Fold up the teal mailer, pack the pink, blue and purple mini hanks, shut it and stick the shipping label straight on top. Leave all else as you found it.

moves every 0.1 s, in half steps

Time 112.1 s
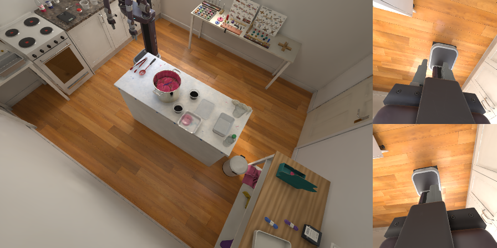C566 R281881760500600500414500550000e293758784 L357880716500600500414500551038e368756734

B503499501
B506498502
B510497503
B514496504
B517495505
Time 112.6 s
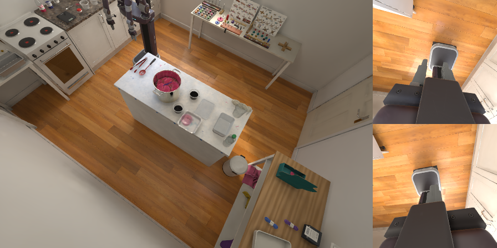C566 R278881757500600500413500550000e290758780 L355880713500600500413500550038e366756731

B520494505
B523493506
B526492508
B529492509
B533491509
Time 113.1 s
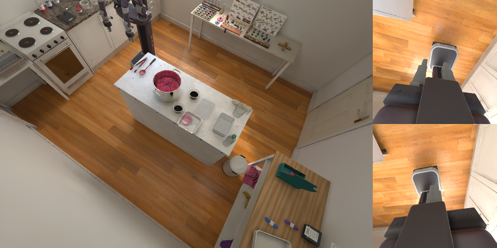C566 R271881747500600500412500548000e280758769 L348880705500600500412500548038e358756722

B536490510
B539489511
B542488512
B544487512
B547486513
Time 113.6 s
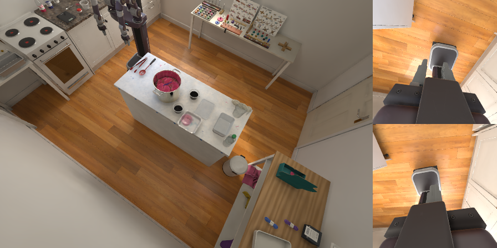C566 R256881726500600500410500544000e266758750 L335880688500600500410500544038e345756706

B550486514
B552485515
B555484516
B557484516
B560484517
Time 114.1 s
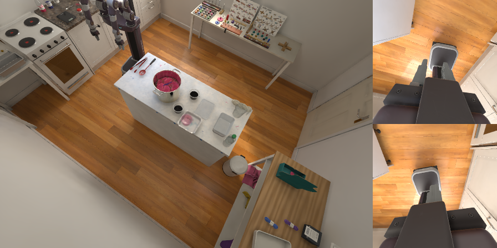C566 R241881702500600500408500539000e248758723 L322880668500600500408500539038e330756684

B562483517
B563482518
B564482518
B567482519
B567481519
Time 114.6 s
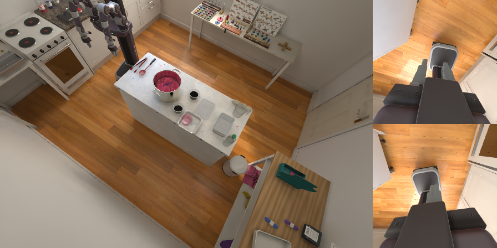C566 R222881665500600500405500532000e229758690 L305880638500600500405500532038e313756657

B568481519
B570481520
B572480520
B571480520
B572480520
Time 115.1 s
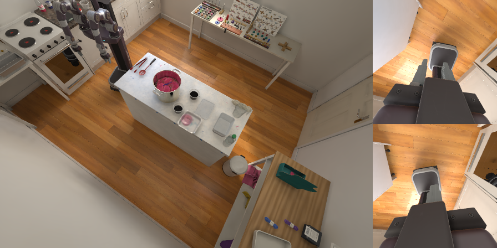C566 R205881627500600500403500525000e210758652 L290880605500600500403500525038e296756625

B572480520
B573480521
B573480521
B573480521
B573480521
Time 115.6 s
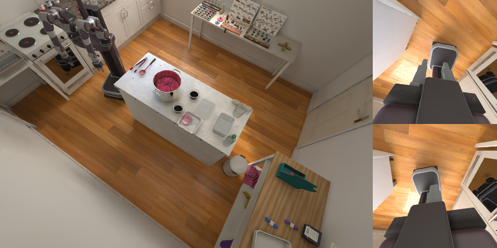C566 R191881586500600500401500517000e194758612 L277880571500600500401500517038e282756592

B573480520
B572480520
B572480520
B571480520
B569481520
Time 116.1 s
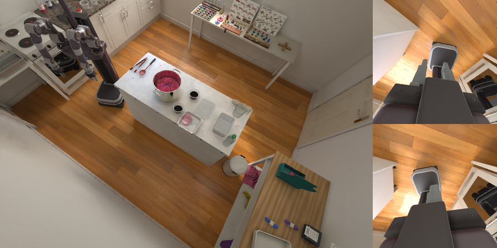C566 R180881544500600500400500509000e181758570 L267880536500600500400500510038e270756557

B569481520
B568481519
B566482518
B564482518
B563482518
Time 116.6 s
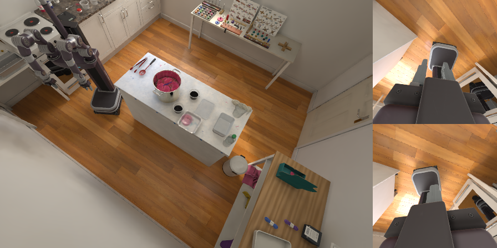C566 R173881505500600500400500502000e172758531 L260880504500600500400500502038e262756524

B561483518
B559484517
B557484516
B555485515
B553485515
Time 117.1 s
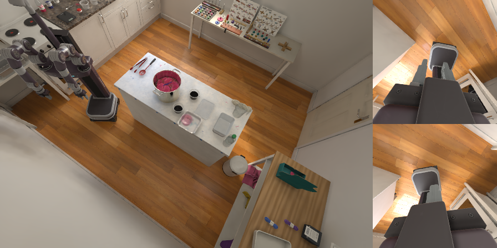C566 R169881471500600500400500496000e166758497 L256880475500600500400500496038e256756496

B550486514
B547487513
B545487513
B542488512
B539489511
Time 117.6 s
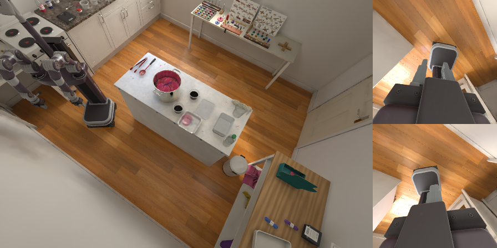C566 R167881443500600500400500491000e163758469 L254880451500600500400500491038e253756472

B536490510
B532490509
B529491508
B526492508
B523494507
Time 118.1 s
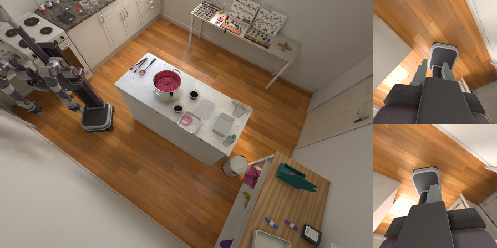C566 R167881425500600500401500488000e162758450 L253880437500600500401500488038e252756456

B520495505
B517495504
B514496504
B510497503
B506498502
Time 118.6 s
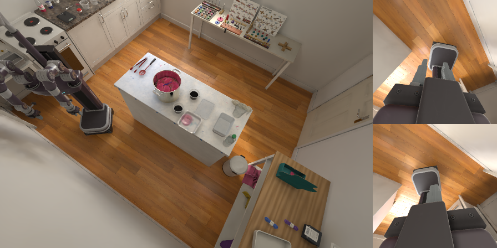C566 R167881414500600500401500486000e162758440 L253880427500600500401500486038e252756448

hold
hold
hold
B501501501
B505503502
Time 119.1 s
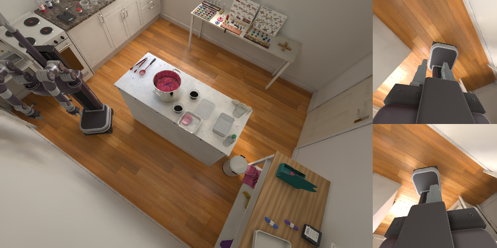C566 R167881414500600500401500485000e162758439 L254880427500600500401500486038e252756448

B509505503
B512507505
B516510507
B521513509
B525515510
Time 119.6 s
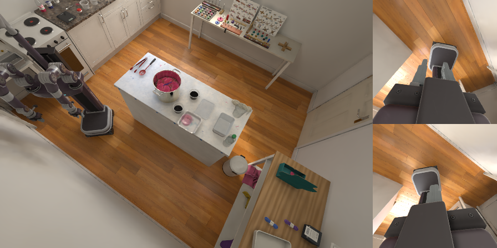C566 R173881408500600500401500484000e169758431 L260880422500600500401500484038e259756442

B528517512
B531519514
B534522515
B538524516
B541526517
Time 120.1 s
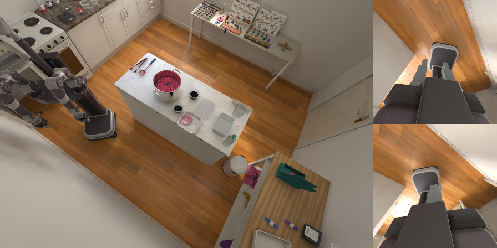C566 R193881390500600500402500478000e186758414 L279880409500600500402500478038e275756429

B545528519
B548530520
B549531521
B552533522
B555534524
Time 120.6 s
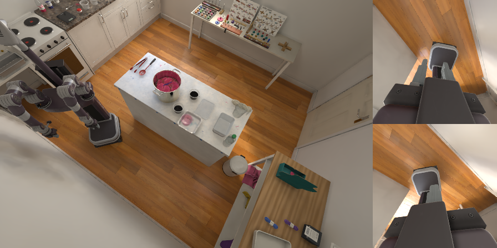C566 R219881368500600500404500471000e214758390 L303880394500600500404500472038e301756412

B556535524
B558537525
B559538526
B561539526
B561539526
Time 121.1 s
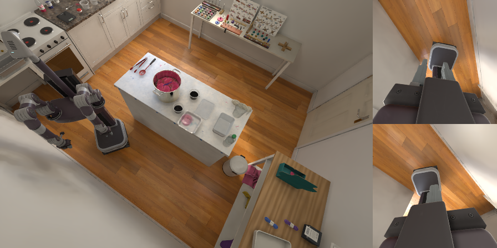C566 R261881341500600500408500462000e250758364 L342880375500600500408500462038e335756394

B562540527
B563540527
B563540527
B563540527
B563540527
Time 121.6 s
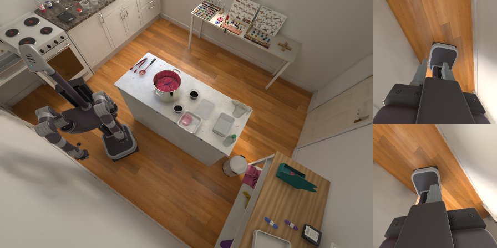C566 R305881318500600500412500452000e291758340 L382880360500600500412500452038e372756379

B563540527
B561539526
B561539526
B560538526
B559537525
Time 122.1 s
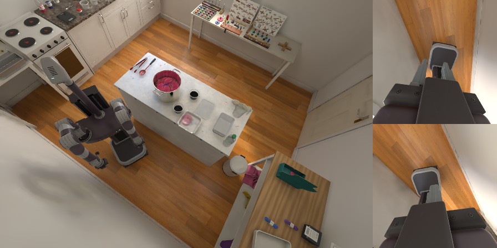C566 R349881300500600500417500444000e334758320 L422880349500600500417500444038e411756367

B556536524
B554535523
B552533522
B550531521
B547529520
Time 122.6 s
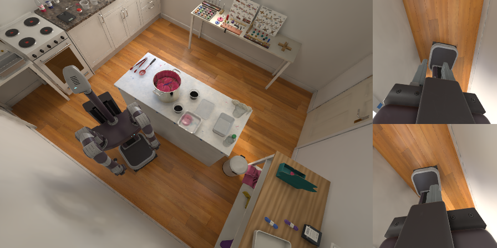C566 R390881288500600500423500437000e372758307 L457880344500600500422500437038e445756360

B545528520
B541526518
B538524516
B536523515
B532520514
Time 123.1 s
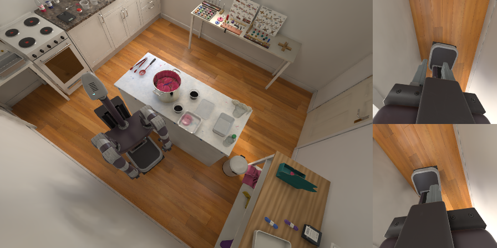C566 R421881281500600500427500432000e402758299 L485880341500600500427500432038e471756357

B528517512
B524515510
B521513509
B517510507
B513508505
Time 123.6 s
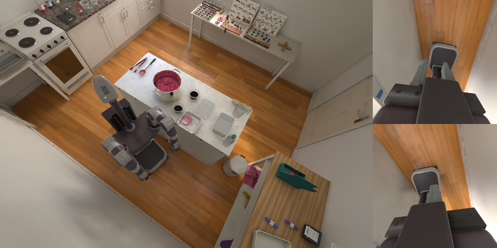C566 R439881278500600500430500429000e419758295 L500880341500600500429500429038e486756356

B509506504
B505503503
hold
B503501500
B508501501
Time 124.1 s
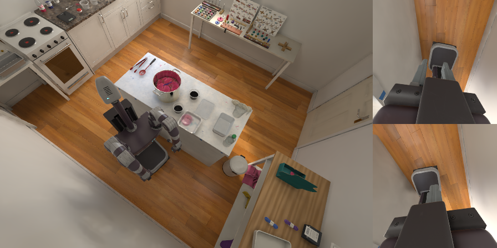C566 R442881278500600500430500428000e423758295 L503880341500600500430500429038e490756356

B513502502
B517503503
B521504504
B526505505
B530506506
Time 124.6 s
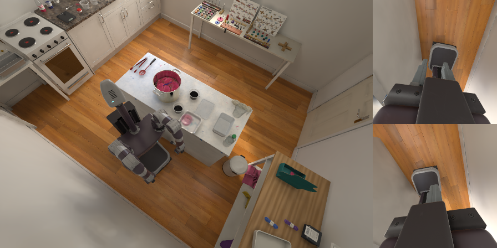C566 R452881272500600500431500427000e433758289 L512880336500600500431500428038e498756351

B534507506
B538507507
B542508508
B545509509
B549509509
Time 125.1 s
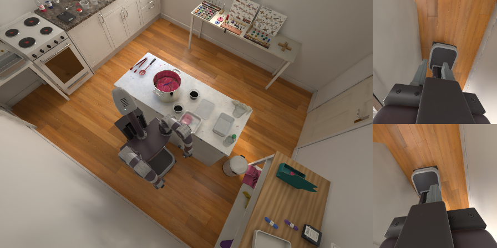C566 R473881261500600500433500426000e453758278 L532880327500600500433500426038e517756342

B552510510
B555511510
B558512511
B560512511
B563512512
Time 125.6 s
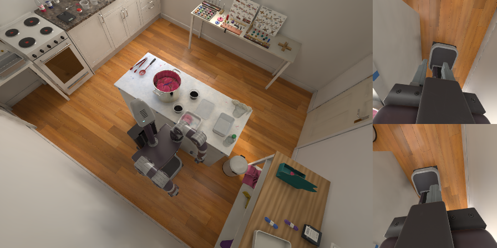C566 R500881249500600500436500423000e483758262 L556880316500600500436500423038e544756329

B565513512
B567513512
B567513513
B570514514
B570514513
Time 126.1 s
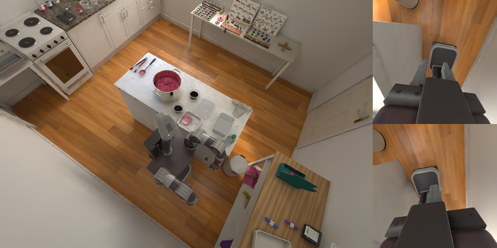C566 R541881231500600500440500420000e519758245 L593880302500600500440500420038e577756315

B571514513
B571514513
B571514513
B571514513
B571514514
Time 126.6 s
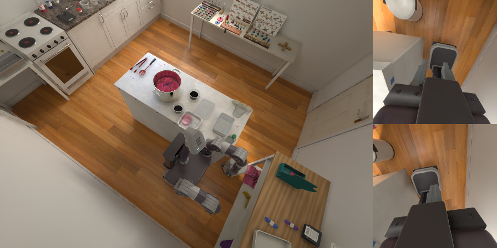C566 R581881216500600500444500417000e559758230 L630880289500600500444500417038e613756302

B571514514
B569514513
B568514512
B566513512
B565513512
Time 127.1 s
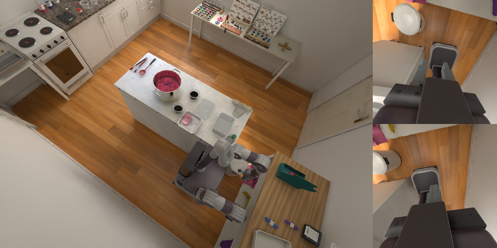C566 R621881204500600500448500414000e598758216 L666880279500600500448500415038e648756291

B562512512
B560512512
B558511511
B555511510
B552510510
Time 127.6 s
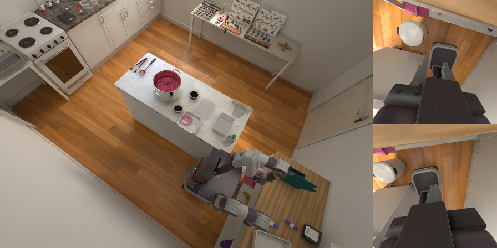C566 R655881195500600500452500412000e632758206 L697880272500600500452500412038e679756283

B549509509
B545509508
B541508508
B537507507
B534507506
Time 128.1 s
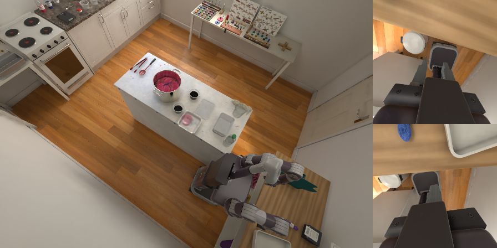C566 R681881189500600500455500411000e657758200 L720880268500600500455500411038e702756278

B530506505
B525505505
B521504504
B516503503
B512502503
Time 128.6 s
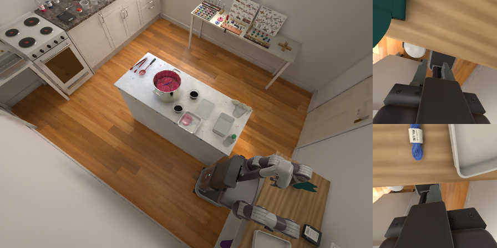C566 R695881187500600500456500410000e671758197 L733880266500600500456500410038e714756276

B508501502
hold
hold
hold
hold
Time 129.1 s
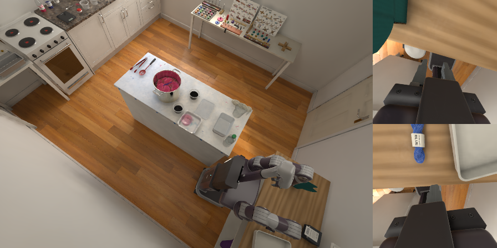C566 R697881186500600500457500410000e673758196 L735880265500600500456500410038e716756275

hold
hold
R558502492498504495518 L486498553500526500500
R614506484496508489536 L470498605500554500500
R636506482495508487500 L468498625501562498500
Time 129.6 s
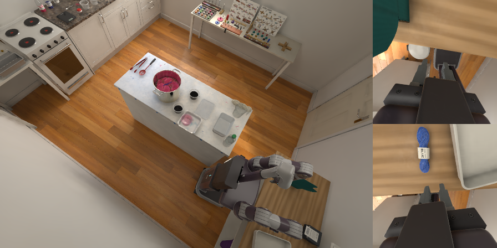C566 R709882184503600499454500411036e678762196 L732880276500600499440499420038e717755282

R641506482496508485517 L474498626503564499500
R639506481496508483500 L495500618502564501500
R639508480496508483509 L522502610502564501500
R638514479498508484500 L557500601502562501500
R635518480499508482500 L580498591503562499500
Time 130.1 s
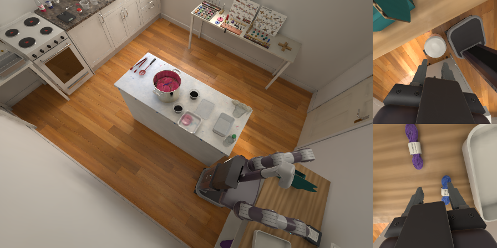C566 R747885179515599495448504415062e694776195 L735881306500600499405500468038e728754306

R635524480497510481500 L593500562503564499500
R623528481498510484500 L604500525500564500500
R575518487498506488500 L614502488501564498500
L609510464503562499500
R501496498 L607510455501560498500
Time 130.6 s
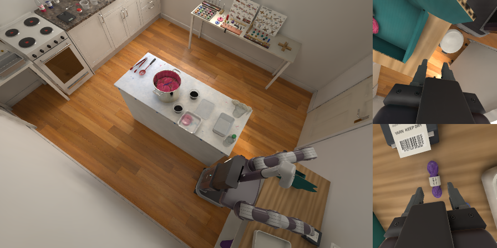C566 R772891176523597493443508418062e704793194 L760883312499600500402499521038e737761307

L595510456499554497500
R497498501501500498500 L563506470499536497500
L528502486501518498500
L509500495
R496498498
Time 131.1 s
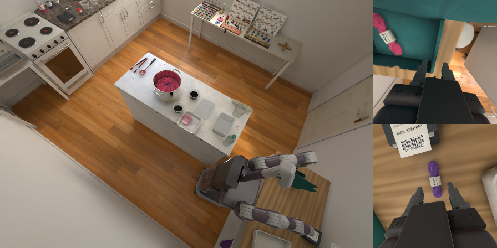C566 R772890176525597493443509418062e703792194 L778886304499600500415499553038e742768302

Le491504501
hold
hold
hold
L496496498
hold
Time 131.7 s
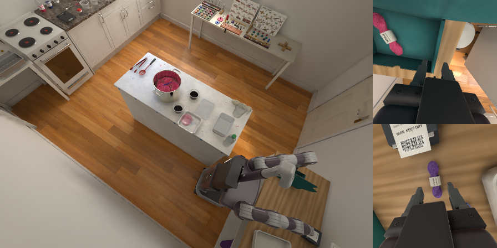C566 R772890176525597493443509418062e703792194 L778885304500600500415500553038e742767302

hold
L496498498
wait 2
R512540498 L497528497
R523578497 L498558495498500499494
R519582495 L501560494
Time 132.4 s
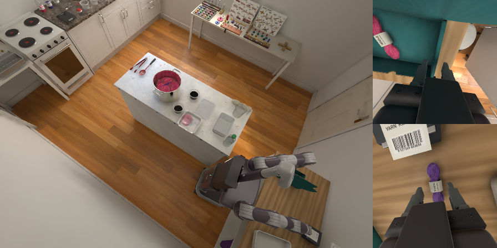C566 R775901175524597493443508418062e706802193 L777894303499600499415500552038e745772302

R511560496 L499544497501500498486
R501534498 L496526500
R496512498499500497460 L496510500501500498462
R498500499501500498460
R498502499501500498460
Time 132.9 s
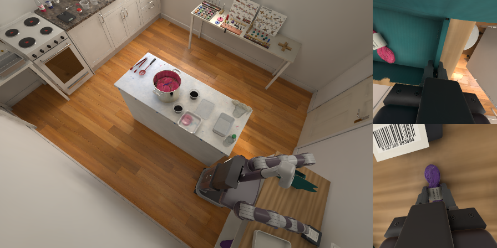C566 R776908175525597493443509418032e707811193 L778899303500600500415500553013e747778302

R498502499500500500490
R496502498500500500490
R496502500500500500490
R496502500500500500490
R497502501500500500490
R496502500500500500490
R496502498500500500490
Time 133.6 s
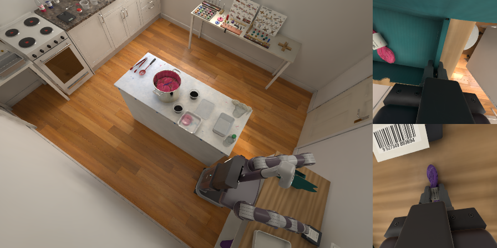C566 R776908175525597493443509418023e707811193 L778899303500600500415500553013e747778302

hold
hold
R487460499 L488498486500494500500
R476422494 L480498472500488500500
R466418479498494504500 L465498454500480500500
R457440464496490505500 L453498436499472502500
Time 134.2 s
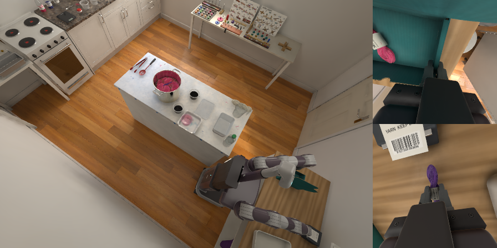C566 R772896173525597493445508417023e704798192 L774899298501600500410501544013e747776298

R450456448495488507500 L449498421499466502500
R447466440495486507500 L445498411499462502500
R446470438493484506500 L444498402497458501500
R443472441492484508500 L444498397497456501500
R441470444494484508500 L445498396497454503500
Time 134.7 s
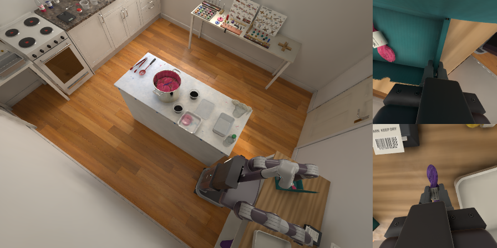C566 R759887158522597491456501410022e697786185 L760899273501600501400501507013e742773278

R440472452495484507500 L447498396497456503500
R434476467495484507500 L451498396497456501500
R427480482495482507500 L454498395497454501500
R423484497495482507500 L458498395497454501500
R418486508497484507500 L459498397497456501500
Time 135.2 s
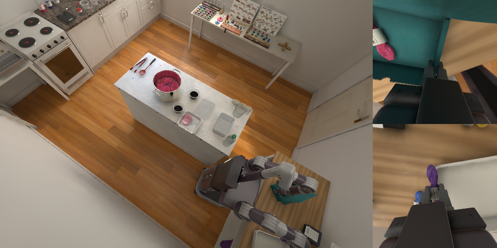C566 R741881150519598490471495404022e688775181 L747898246501600501407501464013e731773256

R416486514497484507500 L463498399497456501500
R416488514497484507500 L466498402495454502500
R415488516499484508500 L468498403495454502500
R419488515499484506500 L471498405496456500500
R450492511498490504500 L475498411496456500500
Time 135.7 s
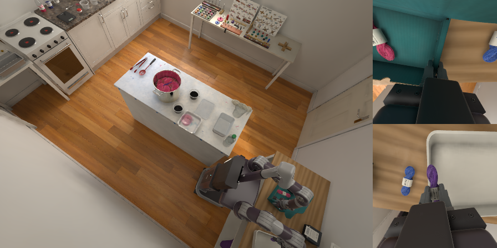C566 R721878153515598490485492401022e677764182 L739899222500600501427501431013e720777241

L478498419496458500500
L483498427497462501500
L485498433497464501500
L487498449496472500500
L491496466496480498500
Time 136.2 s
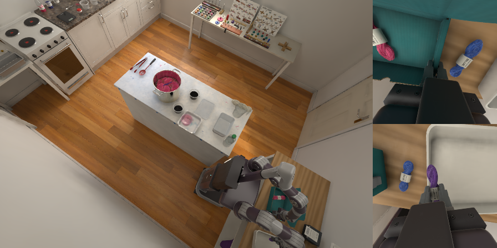C566 R717878154514598490488491401022e676764183 L734899201500600501457501410013e713783233

L496498483
L500500496497496501517
R499498502
L501500503498500499500
L499498502
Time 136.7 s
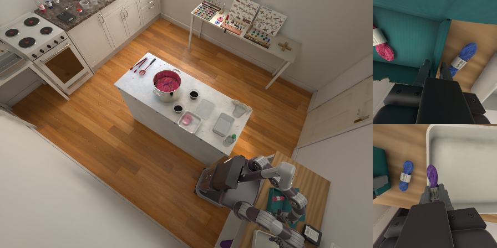C566 R717878154514598490488491401022e676764183 L733899198500600500464500407030e713784233

L497490503
L496448505
L499410513
L510418548
L525448583
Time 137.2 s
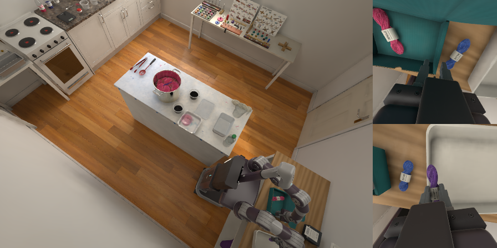C566 R717878154514598490488492401022e676764183 L733886200501600499464500407030e711771238

L539470611
R504498511500498500500 L546482625
R520500550500494500500 L549488630
R538502595503488499500 L550488632
R546504616503484497500 L554490632
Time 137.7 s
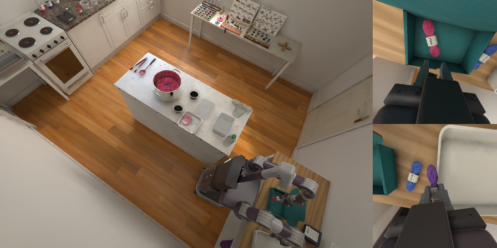C566 R721879164515598491493492401022e679763188 L746880234500600499464499407030e721760257

R548504621503484497500 L557492631503500499500
R549504619505484498500 L557494629
R551504618506484496500 L559494626
R554506617506484496500 L561496626
R555506615505484498500 L557494620
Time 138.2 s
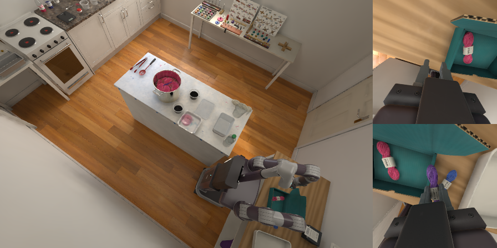C566 R735880195518598496507494400022e686766204 L762878268500600499464498407030e732759279

R555504615505484498500 L533496575
R553506610506484496500 L510498526
R541516581504488495500
R530524552503492493500
R520522530503496493500
